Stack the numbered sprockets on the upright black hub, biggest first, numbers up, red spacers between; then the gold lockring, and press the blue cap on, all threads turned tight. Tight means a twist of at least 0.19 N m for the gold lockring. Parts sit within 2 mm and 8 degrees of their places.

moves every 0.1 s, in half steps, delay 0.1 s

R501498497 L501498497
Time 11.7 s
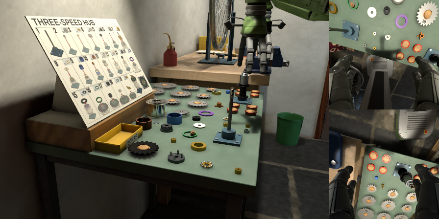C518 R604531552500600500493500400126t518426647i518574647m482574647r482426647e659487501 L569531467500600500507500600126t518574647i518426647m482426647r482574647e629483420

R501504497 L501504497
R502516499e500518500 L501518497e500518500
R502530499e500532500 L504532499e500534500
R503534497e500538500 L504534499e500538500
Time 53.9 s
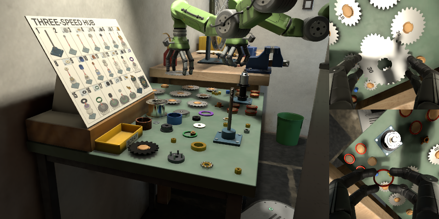C518 R576544546500600500418500443022t519479629i518518629m482516629r482482629e649503535 L517550559501600500437501578097t518557648i518444648m482443648r482558648e561500498

B500500542
B500501524
hold
hold
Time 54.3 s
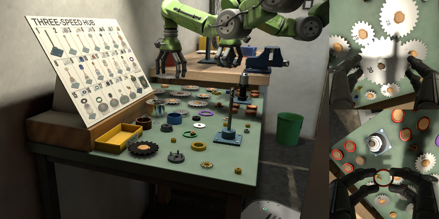C518 R569544539501600500426500433022t519479629i518518629m482516629r482482629e643503537 L508550544501600500428501569097t518557648i518444648m482443648r482558648e560500489

hold
hold
hold
hold
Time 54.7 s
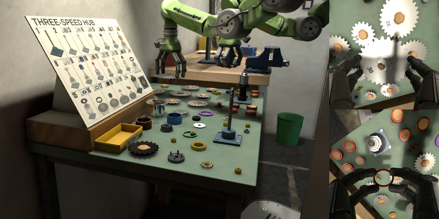C518 R569544539500600500426500433022t519479629i518518629m482516629r482482629e643503537 L508550544501600500428501569097t518557648i518444648m482443648r482558648e560500489

R508498517 L519492489
R516500539 L539486475
R526500564 L565480461
R532498580 L583474451
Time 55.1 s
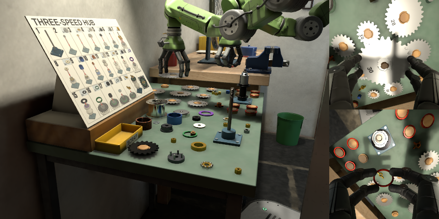C518 R571544544500600499426500433022t519479629i518518629m482516629r482482629e644503537 L513548541500600500428500569097t518557648i518444648m482443648r482558648e563500486

R534498588 L598472447
R532500584 L603470450
R523500567 L606470456
R517500544 L607470466
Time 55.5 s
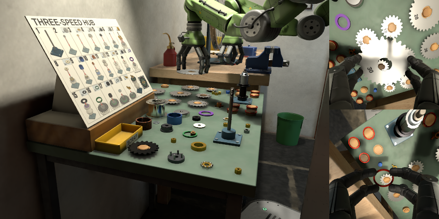C518 R577544562500600499426499433022t519479629i518518629m482516629r482482629e647502538 L533543531500600501428499569097t518557648i518444648m482443648r482558648e576501473

R509500523e500500500 L610472476e540476440
Re503496499 L613472482e520482468
L617474492
R502500497502500501500 L619482500
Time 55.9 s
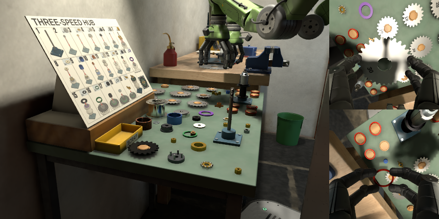C518 R579544566500600499426500433022t519479629i518518629m482516629r482482629e647501538 L556537527500600500428500569097t518557648i518444648m482443648r482558648e585498461

R501498498 L616490508
L610498513
L587510513
L558520509
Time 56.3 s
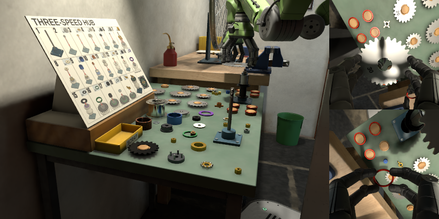C518 R579544566500600500426500433022t519479629i518518629m482516629r482482629e647501538 L579535528499600500428500569097t518557648i518444648m482443648r482558648e584499457

L530528505
L511530502
L503520499
hold
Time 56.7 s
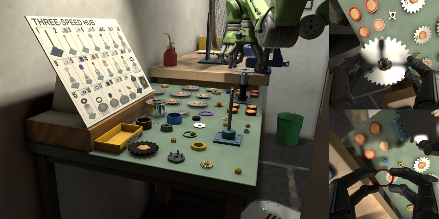C518 R578544566500600500426500433022t519479629i518518629m482516629r482482629e647501538 L584541529500600500428500569097t518557648i518444648m482443648r482558648e584504457

hold
hold
L503504499
L503508499
L501510498
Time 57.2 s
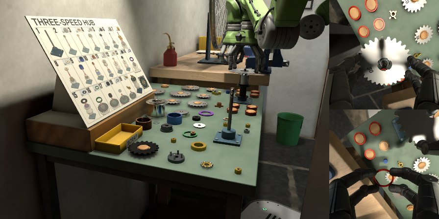C518 R578544566500600500426500433022t519479629i518518629m482516629r482482629e647501538 L584542530500600500428500569097t518557648i518444648m482443648r482558648e584505457

L501510498e499500494
L501510498e500498493
L502510497e499498494
L501510498e499500494
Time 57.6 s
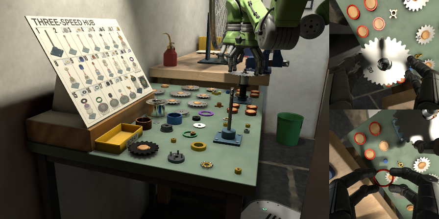C518 R578544566500600500426500433022t519479629i518518629m482516629r482482629e647501538 L584544529500600500428500569097t518557648i518444648m482443648r482558648e584505457

L503510499e500500496
L501510498e500502496
L501510498e499504497
L501508498e499504497
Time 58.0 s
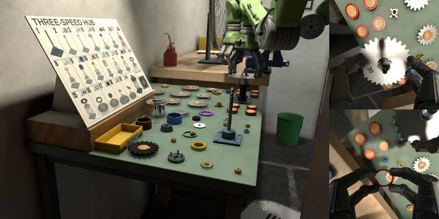C518 R578544566500600500426500433022t519479629i518518629m482516629r482482629e647501538 L584547529500600500428501569097t519557648i518444648m482443648r482558648e584505456

L502508501e499504497
L500510500
L501510498
L501510498
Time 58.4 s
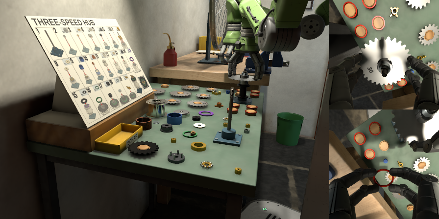C518 R578544566500600500426500433022t519479629i518518629m482516629r482482629e647501538 L584549529501600500428501569097t519557648i518444648m482443648r482558648e584506455

L503510499
L503510499
L501508498
L501508498
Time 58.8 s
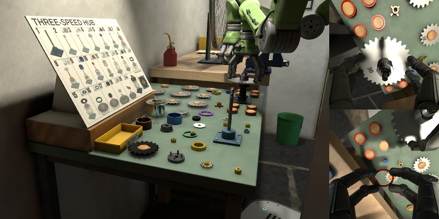C518 R578544566500600500426500433022t519479629i518518629m482516629r482482629e647501538 L584551529500600500428500569097t519557648i518444648m482444648r482558648e584507455

L501510498
L501510498
L500508500
L500506500
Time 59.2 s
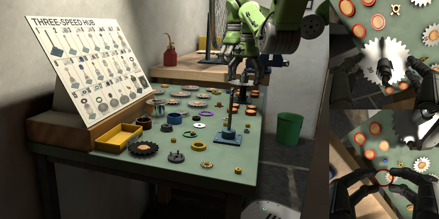C518 R578544566500600500426500433022t519479629i518518629m482516629r482482629e647501538 L584554529500600500428500569097t519557648i518444648m482444648r482558648e584508455

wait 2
L501500498t500490501i500520501
Lt500495501i500512501m500514501r500486501
Lt500504500i500499501m500500501r500499501
Lt500510499i500489499m500490499r500508499
L501500498t500511498i500487498m500488498r500510498
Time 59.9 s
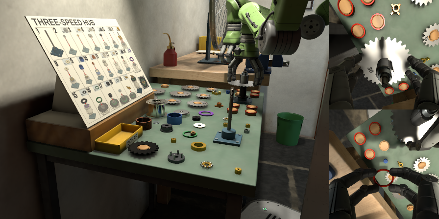C518 R579544566500600500426500433022t519479629i518518629m482516629r482482629e647501538 L584554529500600500428500569098t519558648i518444648m482444648r482558648e584509454

L501498498t500510497i500486497m500487497r500511497
L503484492t500504498i500494498m500494498r500508498
R502498497 L505466482t499500500i500499500m500498500r500502500
R505496482 L509446460t500498501r500499501
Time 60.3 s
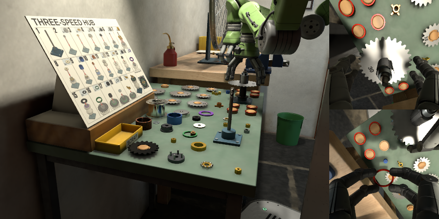C518 R578544566500600500426500433022t519479629i518518629m482516629r482482629e647501538 L584553529500600500428500569123t519570646i518431646m482432646r482569646e584508454

R506494461 L512434441m500501501
R510490435 L507446422i500501500
R513486416 L495472411m500501500
R515484403 L471506412
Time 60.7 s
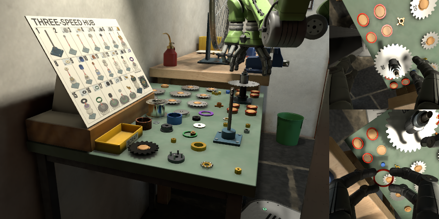C518 R580543559500600500426500433022t519479629i518518629m482516629r482482629e650501537 L586542518500600500428500569120t518568647i518432647m482432647r482568647e583502444

R515486398 L448532422
R515490405e521488504 L433540438499500502500e563504446
R513496416 L429538452
R510510440 L441528470
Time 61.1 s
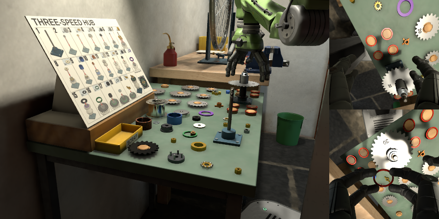C518 R582540539500600501426500433022t519479629i518518629m482516629r482482629e656500537 L576546502501600501428500569119t519568647i518432647m482432647r482568647e591501428

R505524463 L460518481
R502532482 L477508492
R502530494
R500518500
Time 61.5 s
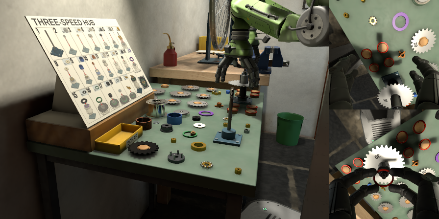C518 R584544529500600501426500433022t519479629i518518629m482516629r482482629e657503538 L567550497500600500428500569119t519568647i518432647m482432647r482568647e601501429

hold
hold
hold
hold
hold
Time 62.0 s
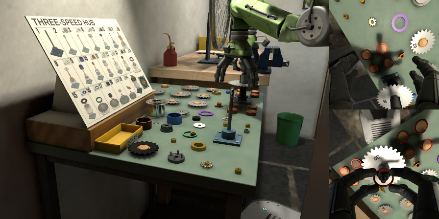C518 R584546529500600500426500433022t519479629i518518629m482516629r482482629e658504538 L567550497500600500428500569119t519568647i518432647m482432647r482568647e601501429

L501502503
hold
Le498512506
L500498500
hold
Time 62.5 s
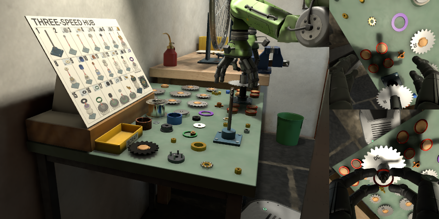C518 R584546529500600500426500433022t519479629i518518629m482516629r482482629e658504538 L567550497500600500428500569119t519568647i518432647m482432647r482568647e600501429

hold
R499504502
R499508502
R499510502 L500500500
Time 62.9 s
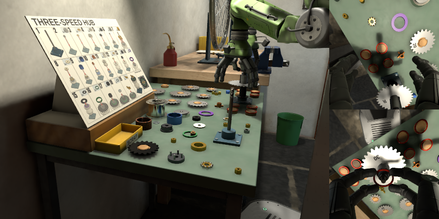C518 R584547529500600500426500433022t519479629i518518629m482516629r482482629e658504538 L567550497500600500428500569119t519568647i518432647m482432647r482568647e600502430

R501510503
R502512501
R500512500
R500510500
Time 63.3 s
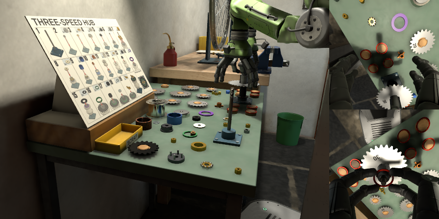C518 R584549530500600500426500433022t519479629i518518629m482516629r482482629e658505538 L567550497500600500428500569119t519568647i518432647m482432647r482568647e600502430

R500508500
R502510501
R500512500
R500512500
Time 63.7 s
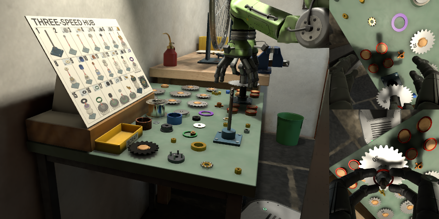C518 R584551530500600500426500433023t519479629i518518629m482516629r482482629e658506538 L567550497500600500428500569119t519568647i518432647m482432647r482568647e600502430

R500510500
R499510502
R499510502
R500510500
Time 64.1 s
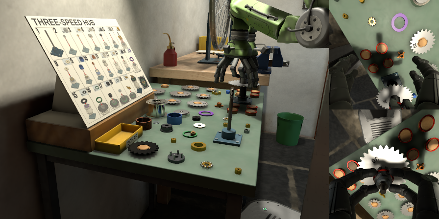C518 R584553530500600500426500433023t519479629i518518629m482516629r482482629e658507538 L567550497500600500428500569119t519568647i518432647m482432647r482568647e600502430

R500512500
R500512500
R501510503
R502510501
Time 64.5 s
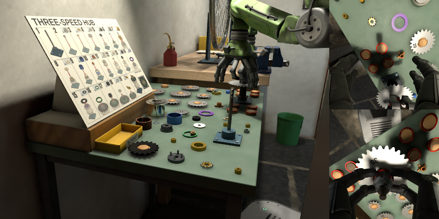C518 R584556530500600500426500433023t519479629i518518629m482516629r482482629e659508538 L567550497500600500428500569119t519568647i518432647m482432647r482568647e600502430

R500510500
R500510500
R500510500
hold
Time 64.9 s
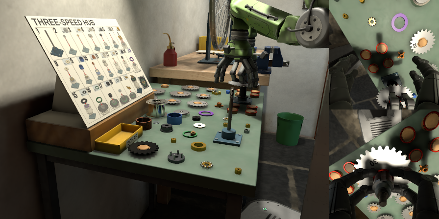C518 R584558530500600500426500433023t519479629i518518629m482516629r482482629e659509538 L567550497500600500428500569119t519568647i518432647m482432647r482568647e600502430

R500502500
hold
hold
R502502501t500501500i500498499m500499499r500503499 L481494507500502500500
Rt500497502i500503501m500505501r500498501 L459488516500504500500
